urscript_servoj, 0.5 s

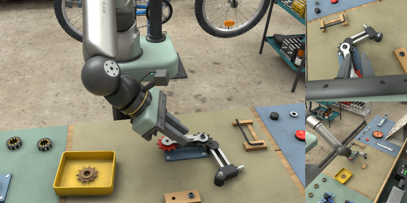R joints 10 38 7 84 -131 -63 -106, 655 105 952, 12 72 -69, 98 -21 -5, 20. Torso joints 440. Base. Camera 1128 -21 1426, -78 10 -62, 13 99 -1
servoj([0.1719, 0.6698, 0.1192, 1.4654, -2.2912, -1.1033, -1.8550])
rq_move(210)
set_torso([0.440])
set_base([0.000, 0.000, 0.0000])

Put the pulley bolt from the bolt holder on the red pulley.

servoj([-0.0519, 0.5740, -0.0648, 1.5445, -2.3115, -0.6955, -1.3395])
